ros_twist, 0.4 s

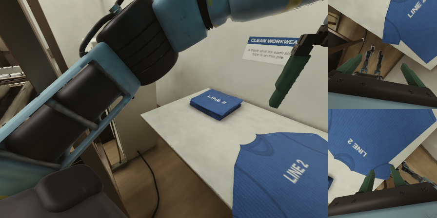R 558 -300 305, -1 0 -100, -84 -54 0, 44. L 427 -65 414, 0 0 -100, 0 -100 0, 110. Base. Head 34 34. Camera 198 50 500, 69 47 -55, 56 -83 0

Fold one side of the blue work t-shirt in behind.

right_twist: {linear: {x: 0.000, y: 0.000, z: 0.000}, angular: {x: 0.00, y: 0.00, z: 0.00}}
right_gripper: {position: 0.044}
left_twist: {linear: {x: 0.000, y: 0.000, z: 0.000}, angular: {x: 0.00, y: 0.00, z: 0.00}}
left_gripper: {position: 0.110}
cmd_vel: {linear: {x: 0.094, y: -0.015}, angular: {z: -0.160}}
head: {pan: 0.00, tilt: 0.00}
